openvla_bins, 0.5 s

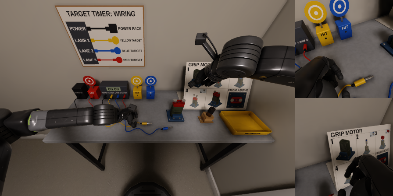R 205 -66 445, -33 43 84, 70 -48 53, 15, tips 17 26 106, 17 68 108, 7 43 74, -10 41 66, -21 39 59. L -59 128 540, 42 71 57, -1 63 -78, 14, tips 17 -26 106, 17 -68 108, 7 -44 74, -10 -40 66, -21 -39 59. Base. Head 0 38. Camera 502, 0 -74 -67

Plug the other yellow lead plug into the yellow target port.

128 128 128 128 128 128 40 128 128 128 128 128 128 128 128 128 128 128 128 128 128 128 153 140 148 127 124 125 38 128 128 128 128 128 128 128 128 128 128 128 128 128 128 128 128 128 128 128 128
